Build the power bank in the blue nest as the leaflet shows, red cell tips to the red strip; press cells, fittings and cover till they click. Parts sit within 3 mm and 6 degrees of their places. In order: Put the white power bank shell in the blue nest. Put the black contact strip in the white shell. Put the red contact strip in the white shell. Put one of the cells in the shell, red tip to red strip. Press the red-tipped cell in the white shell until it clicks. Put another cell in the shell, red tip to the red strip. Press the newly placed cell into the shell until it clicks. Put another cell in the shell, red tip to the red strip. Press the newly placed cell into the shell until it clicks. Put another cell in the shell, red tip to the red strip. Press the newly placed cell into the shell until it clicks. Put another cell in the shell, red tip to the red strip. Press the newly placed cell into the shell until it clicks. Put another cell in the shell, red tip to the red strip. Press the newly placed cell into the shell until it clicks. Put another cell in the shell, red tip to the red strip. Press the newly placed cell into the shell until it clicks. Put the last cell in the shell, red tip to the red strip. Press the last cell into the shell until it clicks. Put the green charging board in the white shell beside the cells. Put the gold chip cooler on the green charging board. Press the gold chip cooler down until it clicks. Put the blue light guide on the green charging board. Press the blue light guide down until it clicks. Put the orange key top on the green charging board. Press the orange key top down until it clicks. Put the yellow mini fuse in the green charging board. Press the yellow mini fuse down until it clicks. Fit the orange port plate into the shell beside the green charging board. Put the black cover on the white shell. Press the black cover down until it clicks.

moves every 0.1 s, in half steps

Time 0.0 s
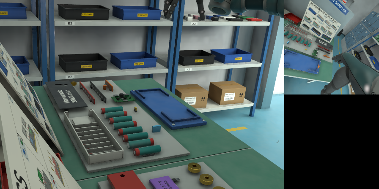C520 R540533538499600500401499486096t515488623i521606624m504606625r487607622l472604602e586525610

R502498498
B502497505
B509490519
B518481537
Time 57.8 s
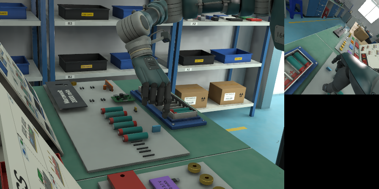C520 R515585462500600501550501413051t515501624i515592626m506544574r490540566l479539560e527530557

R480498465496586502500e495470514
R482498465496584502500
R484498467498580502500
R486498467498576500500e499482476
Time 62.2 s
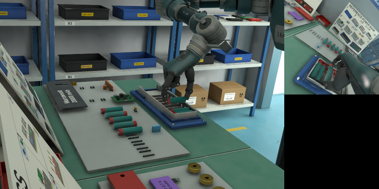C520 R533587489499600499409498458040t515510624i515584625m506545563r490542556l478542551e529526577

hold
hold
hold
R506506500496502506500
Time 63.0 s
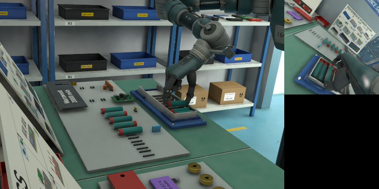C520 R534589489494600497409493460040t514510624i515584625m506545563r490542556l478542551e529529576

Rt500499500i500501500r500499500
Rt500498500r500499500
Rt500498500i500501500
Rt500497500i500501500
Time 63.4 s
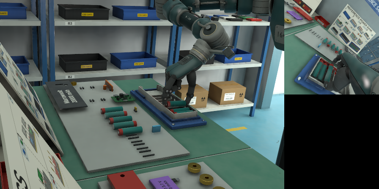C520 R534589489494600497409493460042t514509624i515587625m506545563r490542556l478542551e529529576

Rt500493500i500505500m500500502r500500501l500499501
Rt500492500i500505500m500499505r500498503
Rt500493500i500503500m500498507r500499506l500499504
Rt501495500m500499507r500499504l501499503
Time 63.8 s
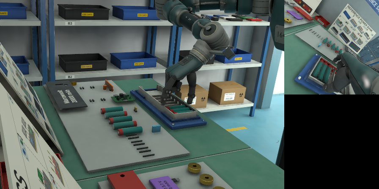C520 R534590489494600497409493460052t514501624i515592625m506543569r490540561l478541553e529529576

R500500498t501499500m500500506r500500503l501499506
R494496496502498496500t500501500r500500502
R485492491503496490500t500502500r500500502l500499504
R465492484m500500501r500500502l500500502
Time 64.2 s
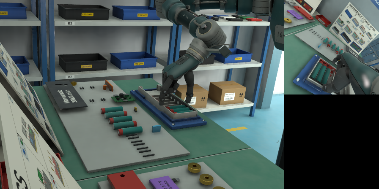C520 R532589488498600498409498458051t515501624i515592625m506544574r490540563l478539559e529528577

R451498477502500496500r500500502
R457504481r500500502l501500501e497492490
R473508486
R490512495
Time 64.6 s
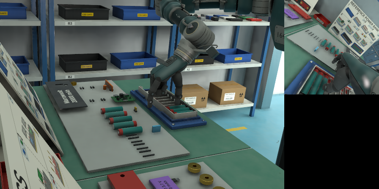C520 R523590484499600499409499458051t515502624i515592625m506543574r490540566l479539560e528526575

R500520498
R502522500
R504530502
R504534504
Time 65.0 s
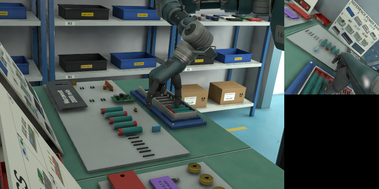C520 R523591484500600498409499458053t514499624i515592625m506543574r490540566l479539560e528527575

R506536504t502503501
hold
R506534506t503504501
Rt504505501
